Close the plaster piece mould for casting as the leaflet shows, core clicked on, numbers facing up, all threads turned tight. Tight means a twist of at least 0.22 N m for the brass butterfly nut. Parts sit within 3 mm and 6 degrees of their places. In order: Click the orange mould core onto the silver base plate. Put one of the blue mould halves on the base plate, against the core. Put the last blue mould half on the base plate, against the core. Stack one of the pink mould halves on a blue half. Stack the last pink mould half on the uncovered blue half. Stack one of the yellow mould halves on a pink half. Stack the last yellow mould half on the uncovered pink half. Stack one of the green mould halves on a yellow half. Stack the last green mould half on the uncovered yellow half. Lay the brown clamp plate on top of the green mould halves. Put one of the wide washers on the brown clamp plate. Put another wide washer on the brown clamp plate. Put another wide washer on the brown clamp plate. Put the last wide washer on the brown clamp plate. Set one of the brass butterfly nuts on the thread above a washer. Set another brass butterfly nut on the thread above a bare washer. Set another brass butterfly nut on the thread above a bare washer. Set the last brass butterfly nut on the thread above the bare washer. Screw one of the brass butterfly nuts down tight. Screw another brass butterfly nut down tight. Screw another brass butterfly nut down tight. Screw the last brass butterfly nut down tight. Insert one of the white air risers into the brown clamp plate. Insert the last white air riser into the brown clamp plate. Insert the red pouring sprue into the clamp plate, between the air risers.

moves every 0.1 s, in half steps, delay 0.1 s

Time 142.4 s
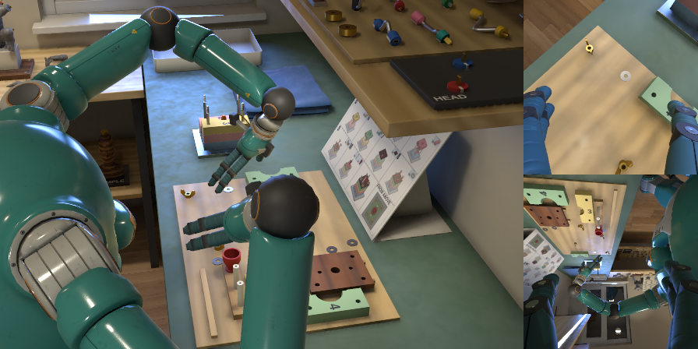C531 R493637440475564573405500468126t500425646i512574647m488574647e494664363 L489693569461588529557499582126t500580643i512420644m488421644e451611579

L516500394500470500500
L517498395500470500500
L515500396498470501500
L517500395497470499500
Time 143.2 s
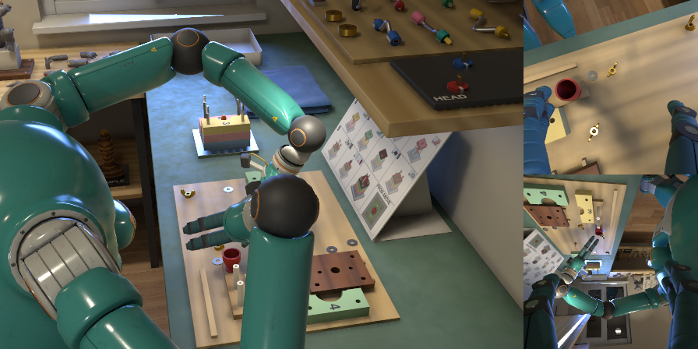C531 R493637440475564573405500468126t500425646i512574647m488574647e494664363 L496692521452588508515499599126t500580643i512420644m488421644e467616556

L515500396499470498500
L516500398499470498500
L515510408497474499500
L512522420497478499500
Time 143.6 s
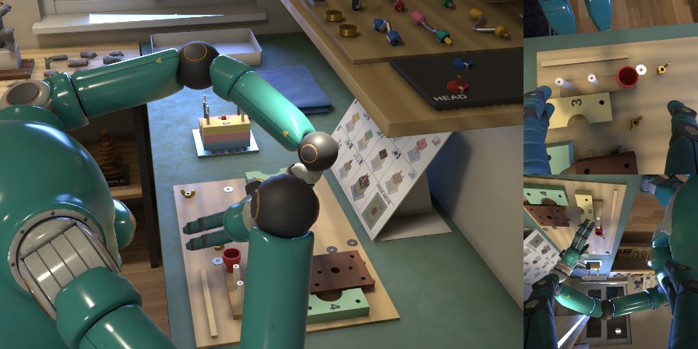C531 R493637440475564573405500468126t500425646i512574647m488574647e494664363 L499692498453588497492499600126t500580643i512420644m488421644e471619543

L508534445500484500500
L504538467500490500500
L502534486
L503522496
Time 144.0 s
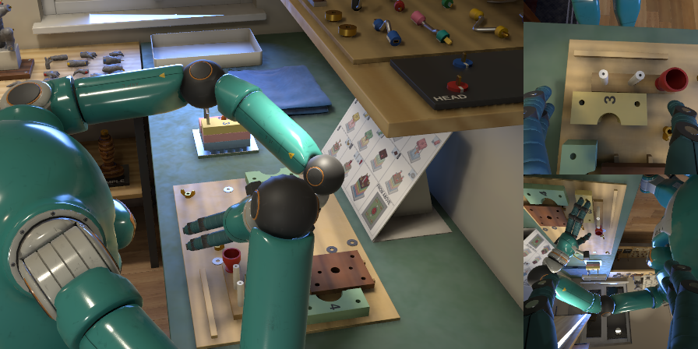C531 R493637440475564573405500468126t500425646i512574647m488574647e494664363 L501700487453588492482500598126t500580643i512420644m488421644e473625537

L500512500
hold
hold
L501512502
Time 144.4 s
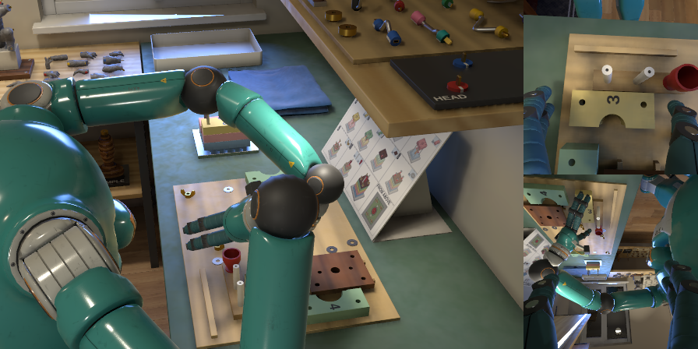C531 R493637440475564573405500468126t500425646i512574647m488574647e494664363 L501702487453588491482500598126t500580643i512420644m488421644e473626537

L501526502
L501536502500498500500
L501540502
L501534502
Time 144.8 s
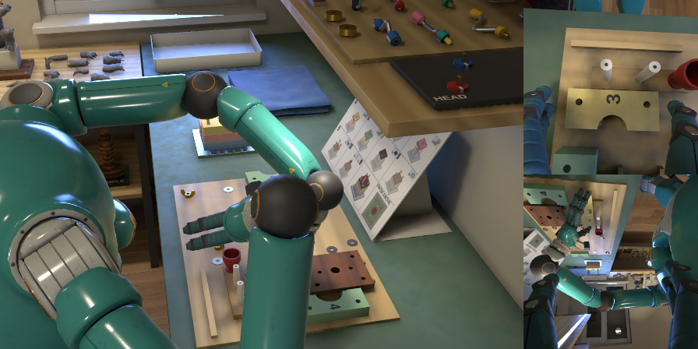C531 R493637440475564573405500468126t500425646i512574647m488574647e494664363 L501708487453588491481500598126t500580643i512420644m488421644e474630536

L501520502
L500508500
hold
hold
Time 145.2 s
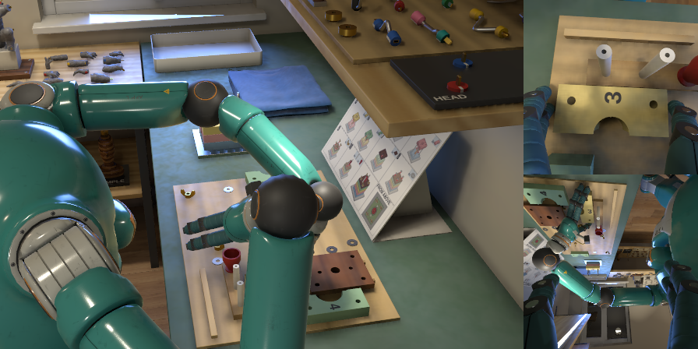C531 R493637440475564573405500468126t500425646i512574647m488574647e494664363 L501712487453588491481500598126t500580643i512420644m488421644e474632536

L500500500t500491503i500511503m500509503
Lt500487503i500514503m500513503
hold
Lt500505499i500501501m500502501
Lt500493504i500510504m500510504
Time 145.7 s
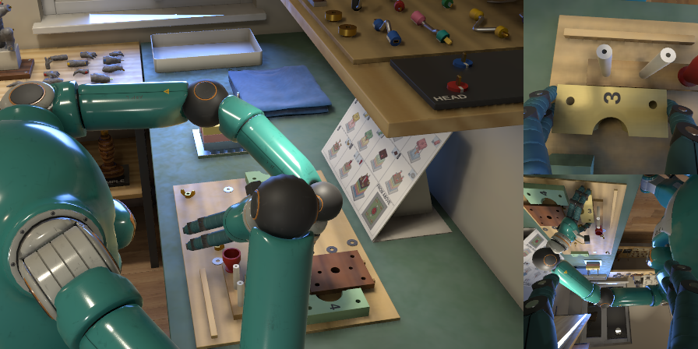C531 R493637440475564573405500468126t500425646i512574647m488574647e494664363 L501712487453588491481500598126t500575644i512429646m488429646e474632536

Lt500478507i500521505m500520505
Lt500464507i500529505m500528505
hold
L500496500t500462506i500530502m500530503
L500484500
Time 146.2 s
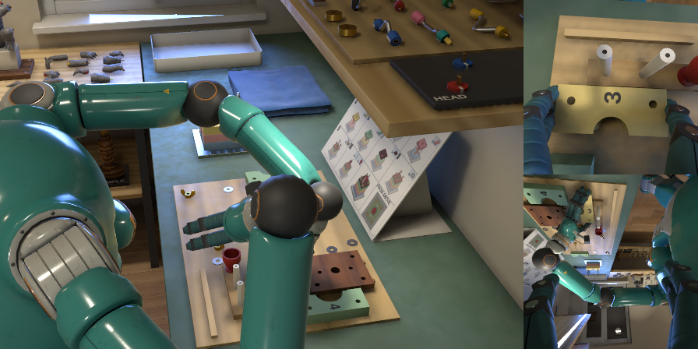C531 R493637440475564573405500468126t500425646i512574647m488574647e494664363 L501712487453588491481500598125t500573646i512431647m488431647e474632536

L499464503t500463506i500531503
L500446509500502500500
L498438523500506500500
L495440543500512500500t500465506
